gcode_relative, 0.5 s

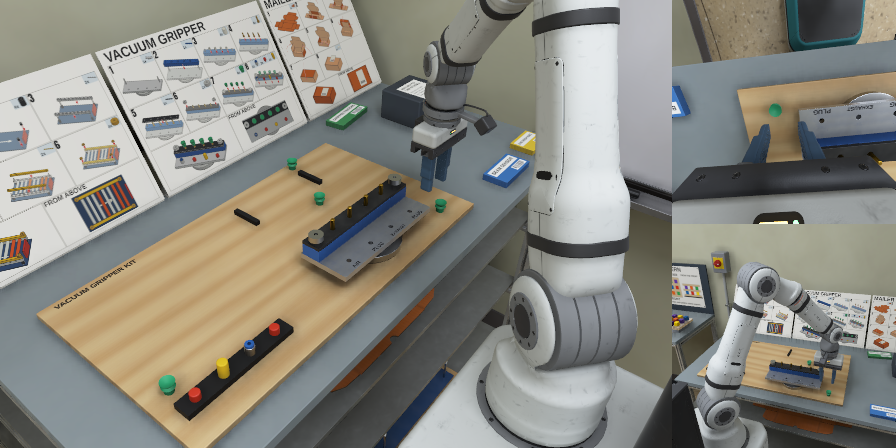R 408 -290 85, 1 1 -100, 2 100 1, 38. Base. Camera -35 549 680, 50 -62 -60, -78 -63 1

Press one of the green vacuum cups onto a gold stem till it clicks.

G91 G1 X-9.2 Y-8.7 Z-21.8 A0.0 B0.2 C0.9 S37.7
